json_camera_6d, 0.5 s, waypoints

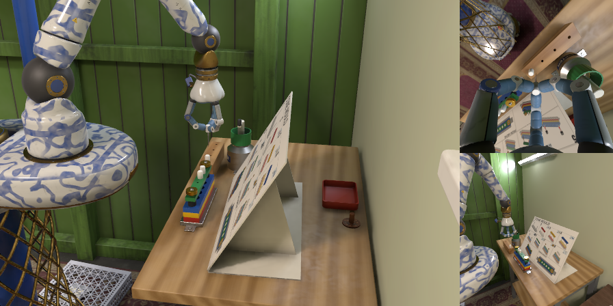R -59 -64 1405, 1 90 43, 99 -5 9, 9, tips 0 -13 132, 10 6 132, -11 6 132. Base. Camera 669, 0 -91 -42
{"arm": {"position": [-0.059, -0.064, 1.405], "rotation": [-0.106, -0.423, 0.900, 0.994, -0.053, 0.092], "gripper": 0.009, "thumb": [0.000, -0.013, 0.132], "index": [0.010, 0.006, 0.132], "middle": [-0.011, 0.006, 0.132]}, "base": [0.000, 0.000, 0.000]}

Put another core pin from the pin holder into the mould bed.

{"arm": {"position": [-0.080, -0.030, 1.249], "rotation": [0.307, -0.386, 0.870, 0.952, 0.131, -0.278], "gripper": 0.000, "thumb": [0.000, -0.009, 0.130], "index": [0.004, 0.002, 0.128], "middle": [-0.005, 0.003, 0.128]}, "base": [0.000, 0.000, 0.000]}
